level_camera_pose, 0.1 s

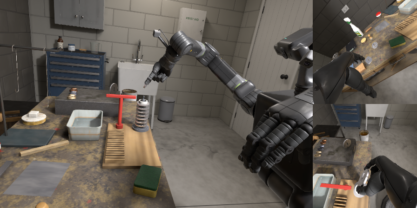R -15 190 861, -54 82 -18, 6 24 97, 37, tips 15 10 125, 15 79 125, 7 45 63, -10 43 56, -22 42 51. L 232 174 301, 0 100 0, 99 0 16, 96, tips 15 12 123, 21 -106 124, 4 -106 125, -13 -107 122, -28 -104 102. Base. Camera 411, 4 32 95, 99 -12 0
R496548465446582482506524597037t500500500i500500500m500500500r500500500l500500500 L558543325500600500599500516096t500500500i500500500m500500500r500500500l500500500 B500500500

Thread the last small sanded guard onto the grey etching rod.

R498547464438575477527548583022t501518498i502482497m500499501r500499499l501499500
